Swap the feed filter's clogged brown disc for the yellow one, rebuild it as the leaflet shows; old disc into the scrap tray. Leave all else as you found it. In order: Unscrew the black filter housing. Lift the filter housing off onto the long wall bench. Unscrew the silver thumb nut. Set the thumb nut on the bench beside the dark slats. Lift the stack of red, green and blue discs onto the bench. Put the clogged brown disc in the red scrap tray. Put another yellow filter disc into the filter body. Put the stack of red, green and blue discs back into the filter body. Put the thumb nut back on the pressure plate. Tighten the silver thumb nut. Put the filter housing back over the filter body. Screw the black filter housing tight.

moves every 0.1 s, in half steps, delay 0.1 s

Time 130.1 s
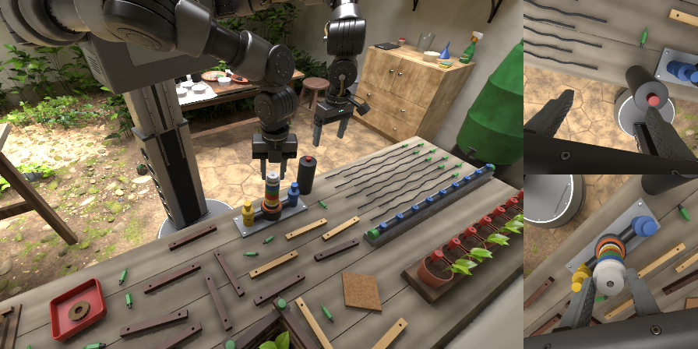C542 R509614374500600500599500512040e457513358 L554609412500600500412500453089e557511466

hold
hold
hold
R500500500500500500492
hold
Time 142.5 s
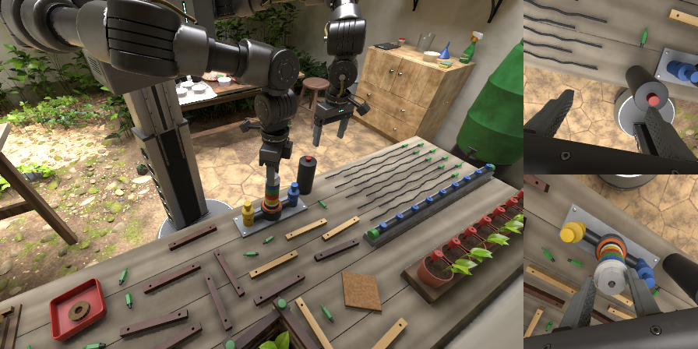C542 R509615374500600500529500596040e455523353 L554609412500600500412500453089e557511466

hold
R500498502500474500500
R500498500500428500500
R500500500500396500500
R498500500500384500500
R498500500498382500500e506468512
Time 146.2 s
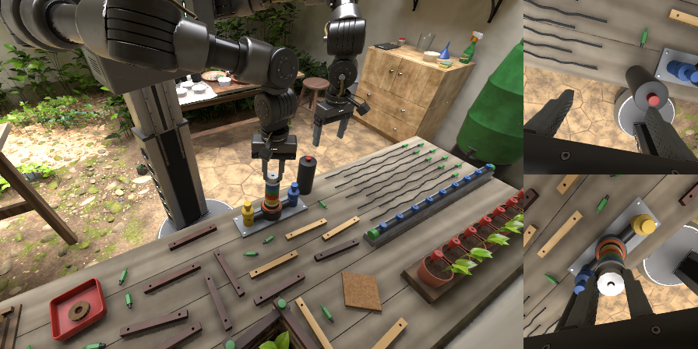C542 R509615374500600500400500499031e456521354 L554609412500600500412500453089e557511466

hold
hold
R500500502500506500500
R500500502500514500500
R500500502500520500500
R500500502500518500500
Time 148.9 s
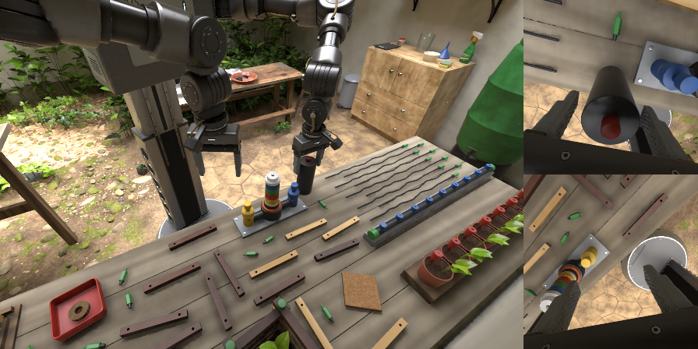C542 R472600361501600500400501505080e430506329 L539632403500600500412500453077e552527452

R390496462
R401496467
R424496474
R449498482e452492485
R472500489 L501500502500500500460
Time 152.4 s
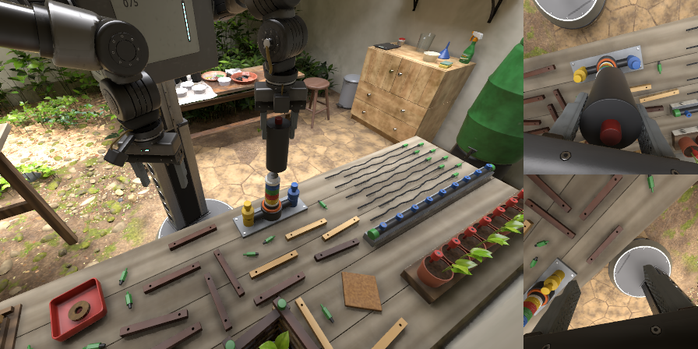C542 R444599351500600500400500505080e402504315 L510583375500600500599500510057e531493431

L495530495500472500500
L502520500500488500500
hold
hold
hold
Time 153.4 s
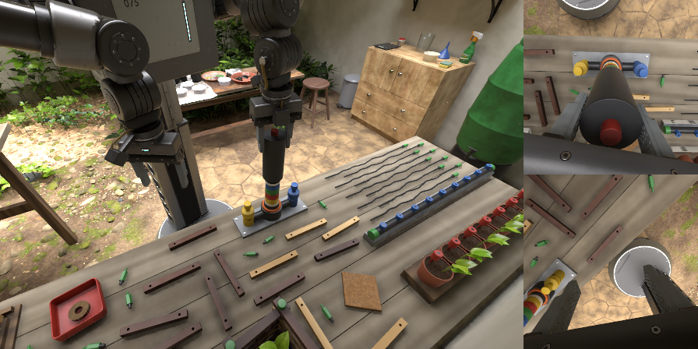C542 R444599351500600500400500505080e402504315 L509590374500600500596500529057e530499428

L500520500
L500524500
L500536502
L500552502
L500564500
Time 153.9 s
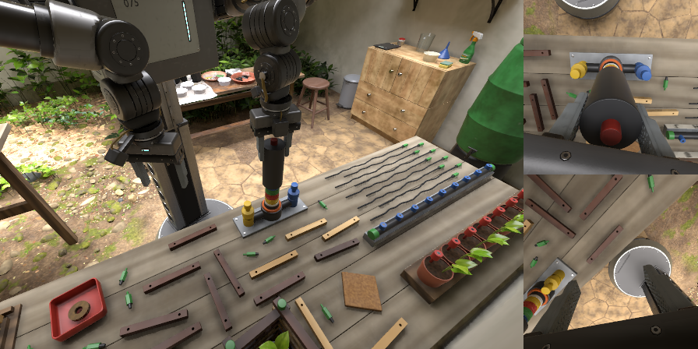C542 R444599351500600500400500505080e402504315 L508598374500600500596500529057e530504427

L500564500
L500556500e498536491
L500544502e496522493
L498530501e497518495
L500522502
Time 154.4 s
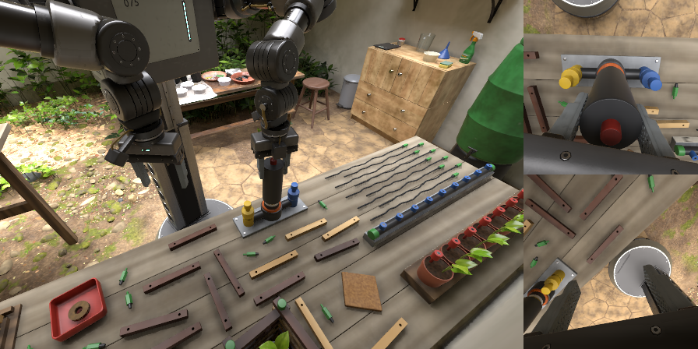C542 R444599351500600500400500505080e402504315 L509613374500600500596500529057e530514424

L500518500
L500516500
L500510500
hold
hold
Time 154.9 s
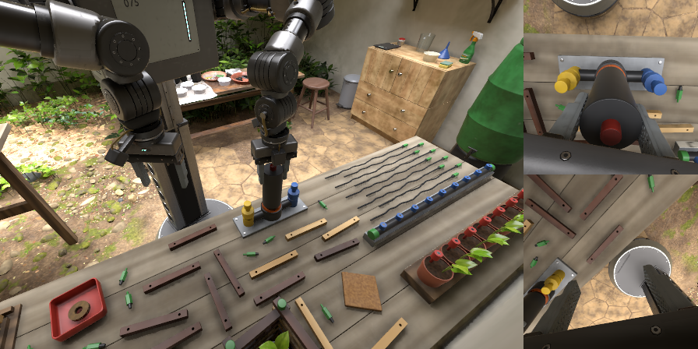C542 R444599351500600500400500505080e402504315 L509617374500600500596500529057e530518424

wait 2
L500500502500506500500
L500500502500548500500
L500500502500594500500e489476493
L500500502500616500500
L500500502500618500500
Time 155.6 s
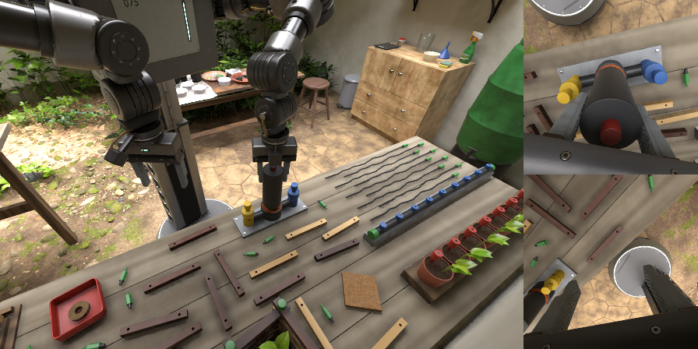C542 R444599351500600500400500505080e402504315 L509617374500600500600500494057e529516423

L500500502500618500500
L500500502500620500500
L500500500500620500500e498496500
L500500500500618500500e502508500
L500500500500618500500e500500500
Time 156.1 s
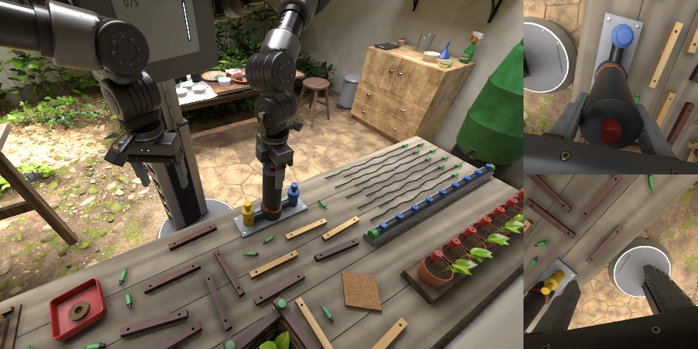C542 R444599351500600500400500505080e402504315 L508617374500600500538500408057e526511421

L500500500500618500500e500500500
L500500500500618500500e502506500
L500500500500620500500
L500500500500620500500e498494500
R500500500 L500500500500620500500e500500500
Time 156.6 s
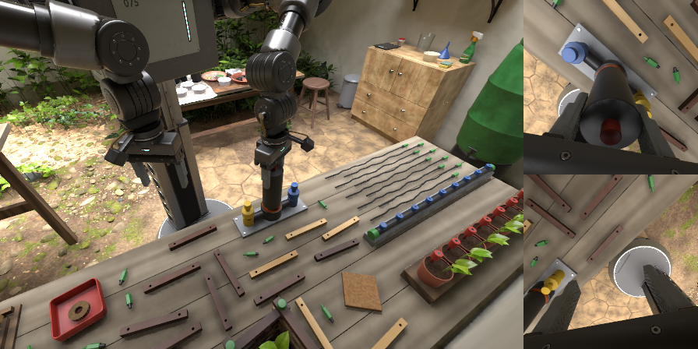C542 R444599351500600500400500505080e402504315 L509617374500600500435500424057e526511421

L500500500500618500500e500500500
L500500500500618500500e500500500
L500500500500620500500e502506500
L500500500500620500500e502504500
L500500500500620500500e500500500
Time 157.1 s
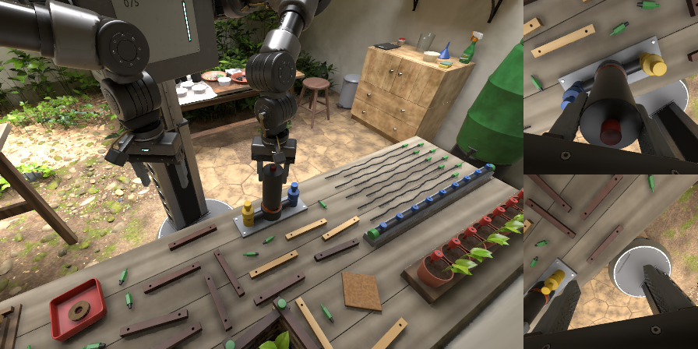C542 R444599351500600500400500505080e402504315 L509617374500600500403500525057e526511421

L498500500500618500500e500500500
L498500500500618500500e500500500
L498500500500620500500e498494500
L498500500500620500500
L498500500500610500500
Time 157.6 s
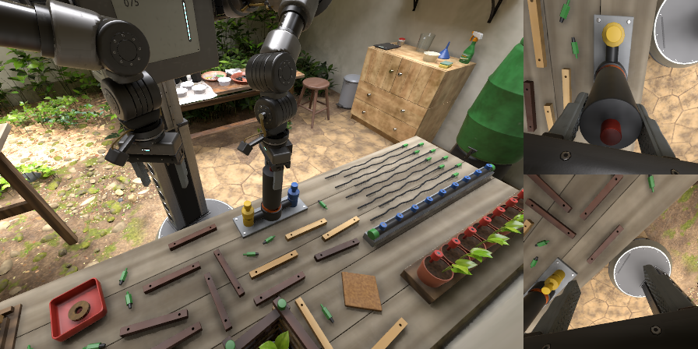C542 R444599351500600500400500505080e402504315 L509617374500600500480500598057e526511421

L498500501500570500500
L500500502500526500514
L500500502500504500509
hold
L500500500
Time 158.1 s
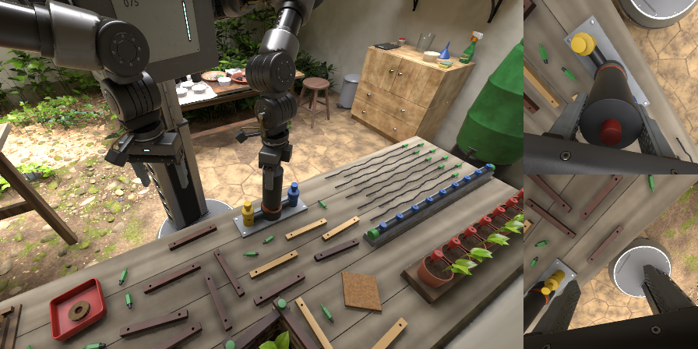C542 R444599351500600500400500505080e402504315 L509618374500600500533500594064e524508420

L500500500500492500500
L500500500500450500500
L500500500500406500500
L500500500500386500500
L500500500500382500500
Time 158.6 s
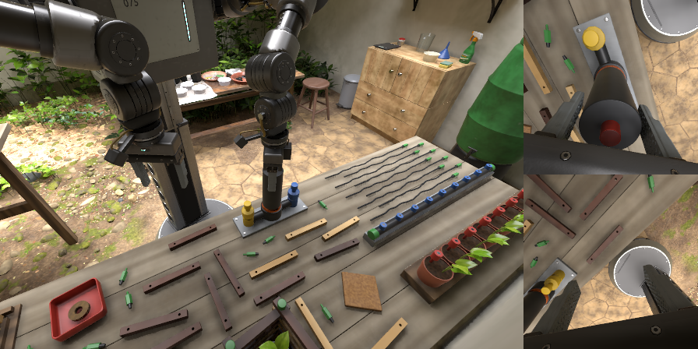C542 R444599351500600500400500505080e402504315 L508618374500600500497500600066e526511421

L502500500500380500500
L500500500500380500500
L500500500500380500500
L500500500500380500500
L500500502500380500500
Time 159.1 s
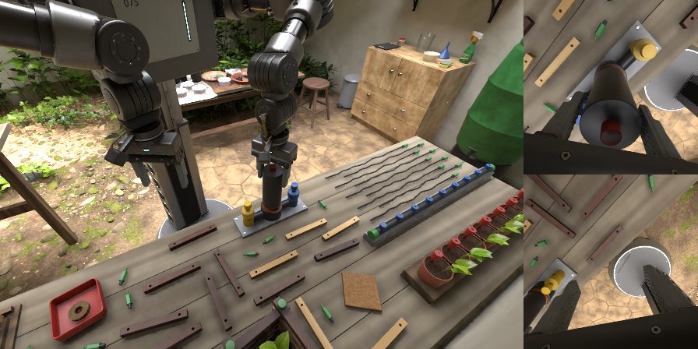C542 R444599351500600500400500505080e402504315 L508618374500600500409500541066e530519424

Re500502500 L500500502500382500500e505522503
L500500500500382500500e502506500
Re500502500 L500500500500382500500e499502498
L498498500500382500500e500498498
L498500500500382500500e498500500
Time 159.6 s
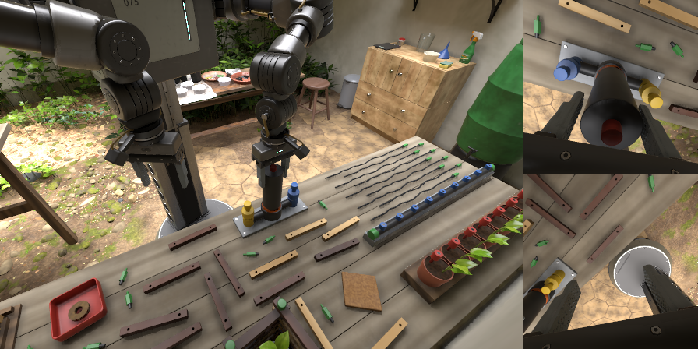C542 R444599351500600500400500505080e402504315 L509618374500600500423500436066e532524425

Re498500500 L500498500500380500500e498502500
L500500502502380500500e499502498
L500498500500380500500e500500498
L500500500500380500500e500496498
L500500500500380500500e500500498
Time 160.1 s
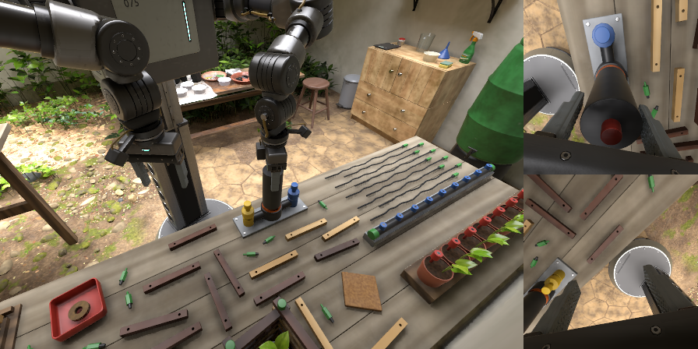C542 R444599351500600500400500505080e402504315 L508617374500600500523500403066e531524425

L500500500500380500500e500502498
Re500498500 L500500500500382502500e500498500
L500500500500388502460e504502501
L500498502500430500460
L500500502500474500460
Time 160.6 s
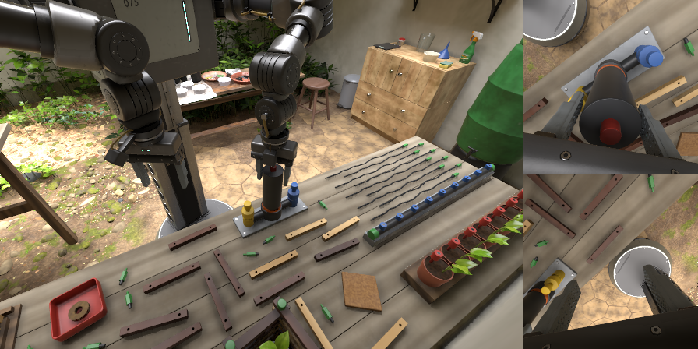C542 R444599351500600500400500505080e402504315 L508617374500600500597500476066e532524425

L500500500500496500460
L500500500500502500490
L500500500500502500490
L500500500500508500490
L500500500500550500500
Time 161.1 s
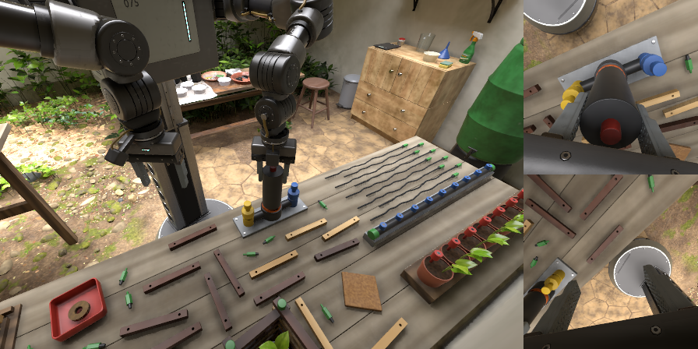C542 R444599351500600500400500505080e402504315 L509617374500600500599500487057e532525425

L500500500500596500500e491474494
L500500500500616500500
L500500500500618500500
L500500500500620500500
L500500500500620500500e484466490
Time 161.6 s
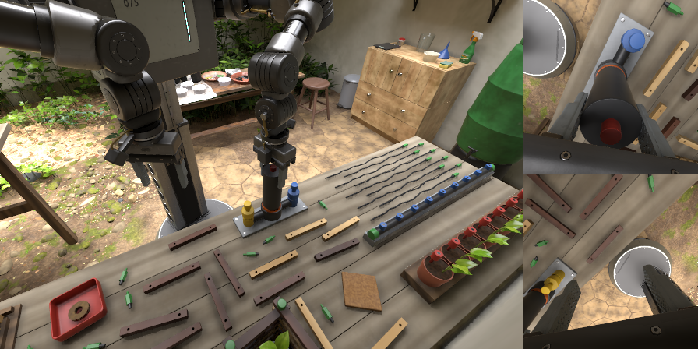C542 R444599351500600500400500505080e402504315 L509617374500600500560500420057e530519424

L500500500500620500500
L500500500500618500500
L500500500500618498500e489486493
L500500500498620500500e495494497
L500500500498620500500e498494500
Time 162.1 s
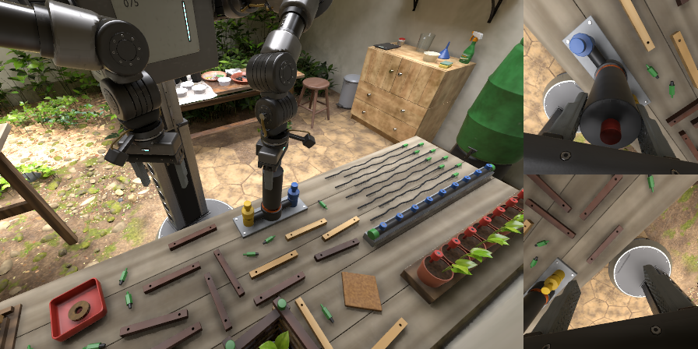C542 R444599351500600500400500505080e402504315 L509618374500600500454500411057e527512422

L500500500498620500500e500500500
L500500500498620500500e500500500
L500500500498620500500e500498500
L500500500498618500500e500500500
L500500500498618500500e505504503
